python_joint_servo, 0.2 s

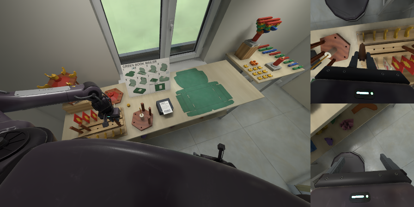R joints -60 5 10 133 -18 -52 18, 230 -259 140, 34 0 -94, 0 -100 0, 110. L joints 63 79 -96 119 -63 -19 144, 317 330 182, 0 0 -100, -32 95 0, 24. Torso joints 833. Base. Camera 118 17 821, 51 11 -85, 22 -98 0
right.servo_j([-1.042, 0.083, 0.179, 2.317, -0.317, -0.905, 0.307])
right.gripper.move(0.110)
left.servo_j([1.107, 1.382, -1.675, 2.074, -1.107, -0.331, 2.511])
left.gripper.move(0.024)
torso.move(0.833)
base.move(0.000, 0.000, 0.000)

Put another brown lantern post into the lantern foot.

right.servo_j([-1.043, 0.083, 0.180, 2.317, -0.318, -0.904, 0.308])
left.servo_j([1.143, 1.203, -1.687, 2.082, -1.173, -0.374, 2.643])
left.gripper.move(0.000)
